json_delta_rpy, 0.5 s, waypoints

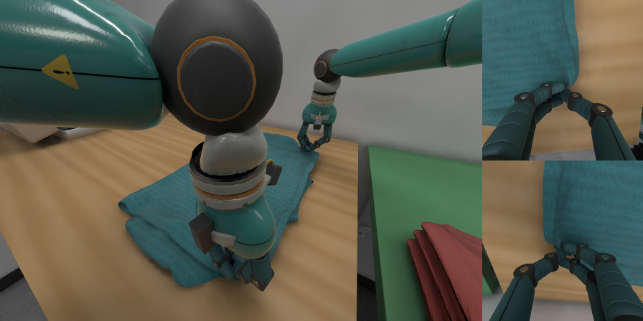R 627 -377 28, 14 -11 -98, 57 82 -1, 0, tips 0 -3 144, 12 9 145, -12 -1 144. L 320 -53 29, 5 -5 -100, -84 -54 -2, 0, tips 0 5 145, 12 -5 146, -12 -5 146. Base. Head -15 30. Camera 196 -24 268, 84 -22 -50, -26 -97 0

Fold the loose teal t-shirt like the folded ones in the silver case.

{"right": {"position": {"x": 3.0, "y": 3.3, "z": 26.0}, "rotation": {"roll": 0.0, "pitch": 0.1, "yaw": 0.1}, "thumb": {"thumb_x": 0.0, "thumb_y": 27.6, "thumb_z": -19.0}, "index": {"index_x": 0.0, "index_y": -22.1, "index_z": -10.7}, "middle": {"middle_x": 0.0, "middle_y": -18.3, "middle_z": -11.2}}, "left": {"position": {"x": 3.0, "y": 3.3, "z": 26.0}, "rotation": {"roll": 0.1, "pitch": 0.1, "yaw": -0.2}, "thumb": {"thumb_x": 0.0, "thumb_y": -29.2, "thumb_z": -20.2}, "index": {"index_x": 0.0, "index_y": 23.9, "index_z": -13.4}, "middle": {"middle_x": 0.0, "middle_y": 21.3, "middle_z": -12.4}}, "base": {"forward": 0.0, "left": -0.3, "turn_left": 0.0}, "head": {"pan": 0.1, "tilt": 0.0}}
